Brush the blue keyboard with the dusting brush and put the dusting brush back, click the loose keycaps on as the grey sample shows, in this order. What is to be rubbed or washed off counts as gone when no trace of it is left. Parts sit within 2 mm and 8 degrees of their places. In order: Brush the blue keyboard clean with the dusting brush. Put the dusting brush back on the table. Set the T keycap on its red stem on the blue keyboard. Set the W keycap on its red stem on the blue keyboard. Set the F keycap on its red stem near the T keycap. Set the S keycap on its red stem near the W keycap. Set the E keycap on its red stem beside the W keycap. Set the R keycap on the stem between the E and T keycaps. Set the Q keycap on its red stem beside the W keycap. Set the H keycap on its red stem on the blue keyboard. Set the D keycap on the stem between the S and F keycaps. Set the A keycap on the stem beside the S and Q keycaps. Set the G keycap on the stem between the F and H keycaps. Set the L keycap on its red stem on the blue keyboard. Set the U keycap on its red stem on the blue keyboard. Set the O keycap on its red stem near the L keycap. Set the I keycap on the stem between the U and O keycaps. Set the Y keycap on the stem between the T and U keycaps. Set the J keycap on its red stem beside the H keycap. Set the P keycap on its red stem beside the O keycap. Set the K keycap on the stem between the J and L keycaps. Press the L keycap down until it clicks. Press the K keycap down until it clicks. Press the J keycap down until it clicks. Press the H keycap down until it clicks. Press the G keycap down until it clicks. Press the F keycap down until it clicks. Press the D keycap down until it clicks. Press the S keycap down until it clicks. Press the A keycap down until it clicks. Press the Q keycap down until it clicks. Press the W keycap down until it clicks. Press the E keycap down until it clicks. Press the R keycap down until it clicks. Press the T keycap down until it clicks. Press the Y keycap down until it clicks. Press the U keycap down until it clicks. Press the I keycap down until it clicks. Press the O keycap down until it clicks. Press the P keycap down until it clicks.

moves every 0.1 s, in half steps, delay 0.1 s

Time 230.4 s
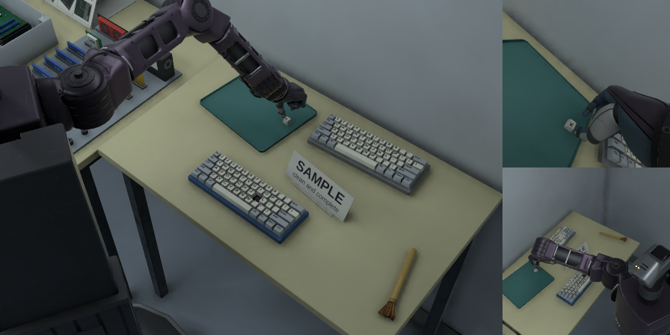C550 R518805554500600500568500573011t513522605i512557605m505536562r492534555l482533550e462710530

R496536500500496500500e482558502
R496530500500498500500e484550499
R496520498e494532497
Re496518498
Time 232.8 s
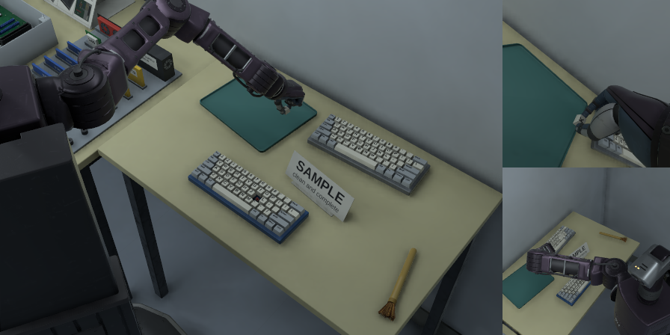C550 R516793547500600500579500562003t513528604i513552605m505537555r492534549l482533545e447705538

R463468381500576500500
R459488367498586500500e474472506
R457498363498588502500e494474501
R457504359498590502500
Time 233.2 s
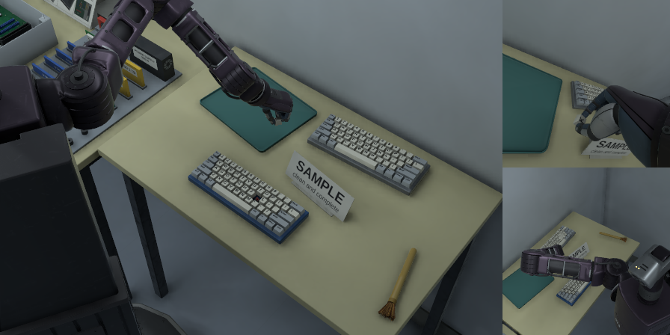C550 R509787524500600501599500514003t513528604i513552605m505537555r492535549l482534545e441699539

R457508361498590502500
R460522369498584500500
R463542387498574502500
R471558406498560502500
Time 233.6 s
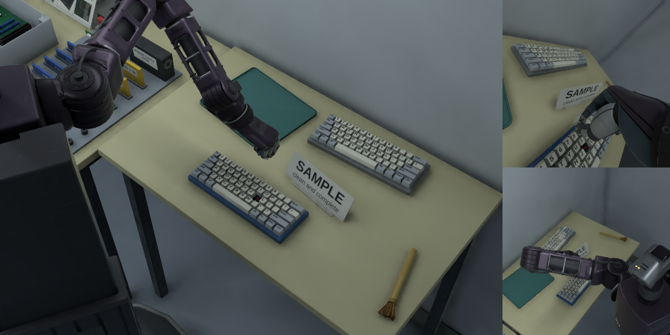C550 R501789498500600501591500458003t513528604i513552605m505537555r492535549l482534545e446700538

R480564434498544502500
R486554461498526500500
R492536483
R495516494
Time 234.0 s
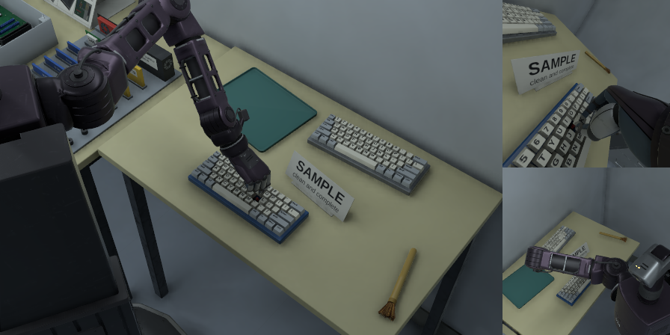C550 R498801487500600501576500435003t513528604i513552605m505537555r492535549l482534545e451709536

hold
hold
R498500500
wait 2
R500500500500502500500
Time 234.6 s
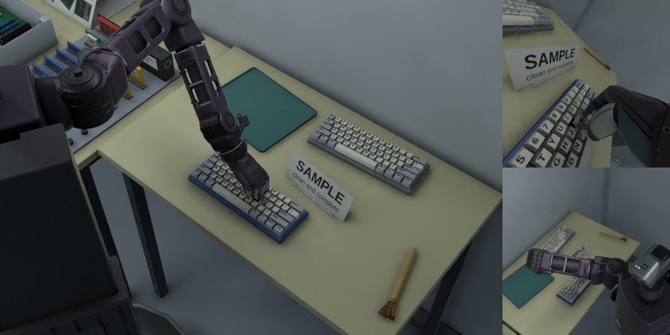C550 R498802487500600500576500435003t513528604i513552605m505537555r492535549l482534545e450710536

R500502500
R500504500500504500500
R498506500
R498506500
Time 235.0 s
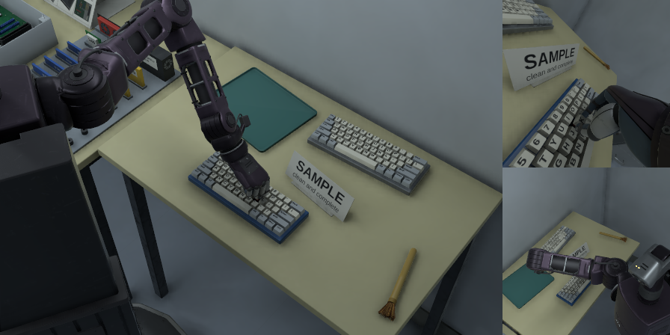C550 R498803487500600500575500434003t513528604i513552605m505537555r492535549l482534545e451710536

hold
hold
hold
Rt501503499i500497499
Rt500499500i500499500
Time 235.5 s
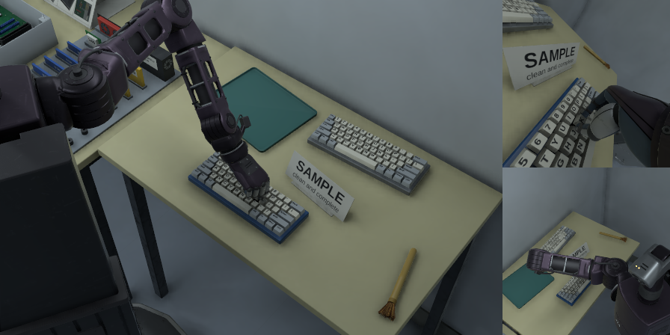C550 R498804487500600500575500433004t513528604i513552605m505537555r492535549l482534545e451711536

Rt500498500i500502500
Rt500497500i500504500
Ri500503500
Rt500497500i500501500m500500502r500500501l500500501
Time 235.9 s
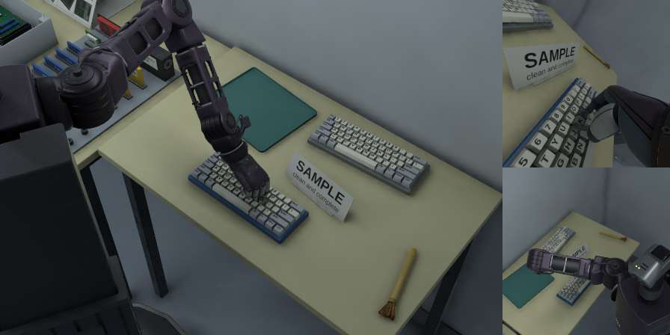C550 R498804487500600500575500433008t513525604i513555605m505537555r492535549l482534545e451711536

R498496498m500499504r500498502l500499503
R498490498i499500500m500500503r500498503
R493478495t500499500m500501503r500498503l500499503
R489464491m500501503r500501504l501500503
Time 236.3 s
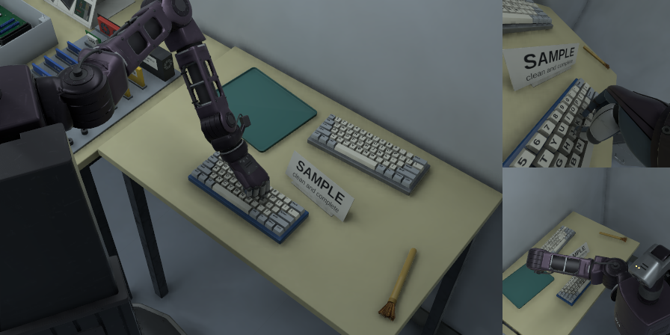C550 R497802486500600500575500433010t513523604i512556605m505537558r492533552l482533548e451709536

R487458487m500500502r500501503l501500501
R487462485m500500502r500501502l500500501
R491474489l500500501
Rr500500501
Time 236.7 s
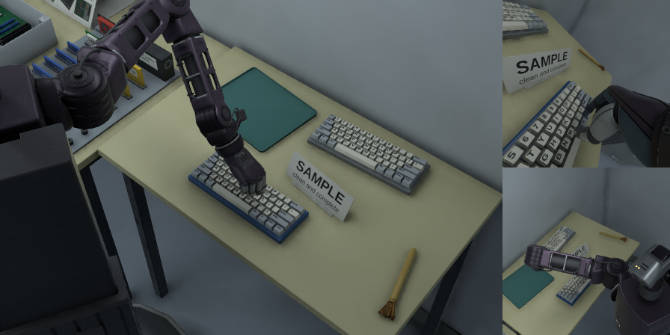C550 R495795484500600500575500433011t513523604i512556605m505537561r492534555l482533550e450703536

R498496498m500500501
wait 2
Rt504501500i500503501m500500501
Rt523511498i500520500m499501515r500500504l500500501
Rt539527488i503543493m498522538r498508529l500500512
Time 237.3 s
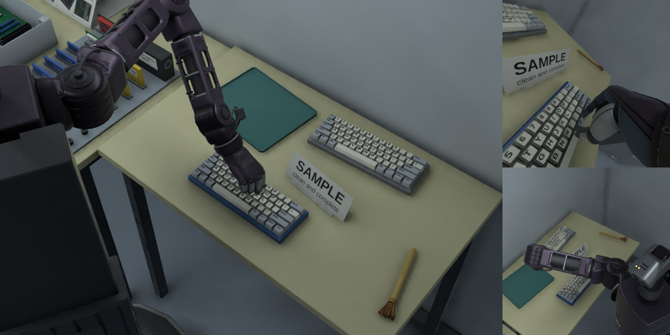C550 R495794484500600500575500433011t516523605i512558606m505537563r492533556l482533550e450703536

Rt538542474i506552481m497565537r494543545l494519534
Rt517548464i506540478m499588506r493580524l484555530
Rt495540469i507519486r494573499l483564509
Rt489523482i505508493r500541485l490546489
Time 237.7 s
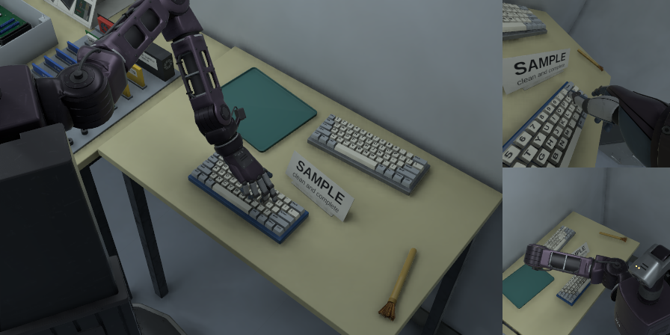C550 R495794484500600500575500433030t559571574i518614587m503613599r485594600l471569589e450703536

Rt493507496i502500501m501505495r501511493l498517490
Rt498495505i496483514m500482512r502496503
Rt495482511i492455523m500439515r502461514l501486508
Rt486471510i494433517m501417486r505427496l509451507
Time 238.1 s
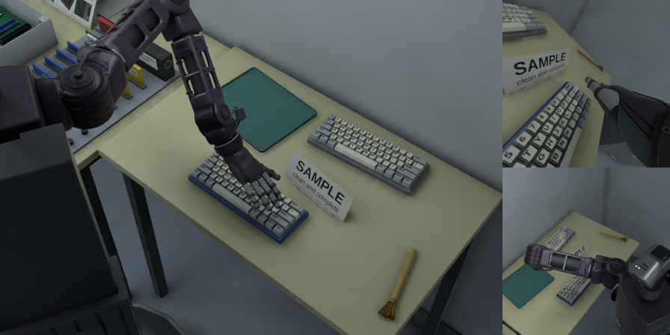C550 R495794484500600500575500433015t549582567i519607594m503614598r486611592l466598577e450703536

Rt475463501i497446506m502436462r505431465l514437482
Rt477470494m502473462r503461458l511455468
Rt484481496i500491498m501495482l508484472
Rt492493496i500496499m500499494l503498488
